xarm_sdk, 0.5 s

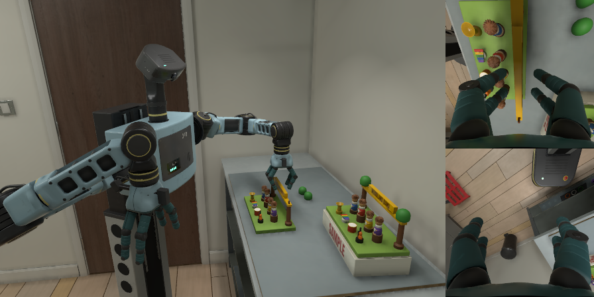R 280 -370 270, 0 0 -100, 0 100 0, 112, tips 19 -66 131, 19 66 131, -19 66 131, -19 -66 131. L 403 274 136, 0 0 -100, 88 48 0, 41, tips 18 29 131, 19 -28 131, -19 -28 131, -19 28 131. Base. Camera 675 -825 652, -41 86 -30, 91 41 -5
right.set_servo_cartesian([279.8, -369.8, 269.9, 180.0, -0.1, 180.0])
right.set_gripper_position(850)
right.move_thumb(18.6, -65.9, 131.1)
right.move_index(18.6, 65.8, 131.2)
right.move_middle(-18.6, 65.8, 131.2)
right.move_ring(-18.6, -65.8, 131.2)
left.set_servo_cartesian([403.2, 273.6, 136.0, -179.9, 0.2, 118.4])
left.set_gripper_position(314)
left.move_thumb(18.3, 29.2, 130.7)
left.move_index(18.6, -28.2, 131.1)
left.move_middle(-18.6, -28.1, 130.8)
left.move_ring(-18.6, 27.9, 131.2)
base.move(0.0, 0.0, 0.0)

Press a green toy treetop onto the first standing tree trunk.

right.move_thumb(18.6, -65.8, 131.2)
right.move_index(18.6, 65.7, 131.2)
right.move_middle(-18.6, 65.7, 131.2)
right.move_ring(-18.6, -65.7, 131.2)
left.set_servo_cartesian([425.9, 325.6, 163.0, -179.8, 0.1, 153.1])
left.set_gripper_position(364)
left.move_thumb(18.3, 32.1, 130.6)
left.move_index(18.6, -32.5, 131.0)
left.move_middle(-18.6, -32.2, 130.6)
left.move_ring(-18.6, 31.8, 131.0)
base.move(-0.1, 0.1, 0.0)
